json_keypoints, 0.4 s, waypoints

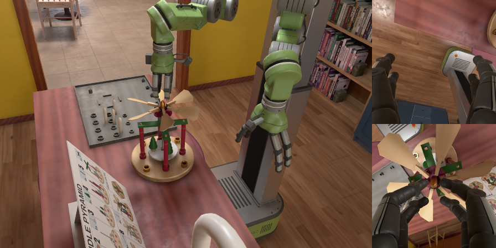R 515 170 306, 0 0 -100, 45 89 0, 20, tips 18 -18 147, 18 18 147, -18 18 147, -18 -18 146. L 335 498 278, 0 1 -100, 27 -96 0, 126, tips 18 74 147, 18 -74 147, -18 -74 147, -18 74 147. Base. Camera 810 1034 879, -32 -72 -61, -93 38 4
{"right": {"points": [514.9, 170.1, 425.8, 505.5, 152.3, 305.9, 523.6, 187.8, 305.8], "thumb": [17.9, -17.9, 147.1], "index": [18.4, 18.0, 146.5], "middle": [-18.4, 18.3, 147.0], "ring": [-18.4, -17.8, 146.5]}, "left": {"points": [334.3, 497.8, 398.3, 354.7, 428.2, 278.0, 314.7, 568.7, 278.7], "thumb": [18.4, 74.0, 146.6], "index": [18.4, -74.1, 146.5], "middle": [-18.4, -74.1, 146.5], "ring": [-18.4, 74.1, 146.5]}, "base": [0.0, 0.0, 0.000]}

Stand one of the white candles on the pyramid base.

{"right": {"points": [516.7, 154.7, 429.3, 508.8, 137.0, 308.8, 528.0, 176.3, 309.7], "thumb": [18.9, -20.9, 146.1], "index": [18.4, 21.0, 146.5], "middle": [-18.4, 21.3, 146.0], "ring": [-18.4, -20.8, 146.4]}, "left": {"points": [334.0, 497.8, 398.4, 354.4, 428.1, 278.1, 314.4, 568.7, 278.7]}, "base": [0.0, 0.1, 0.000]}
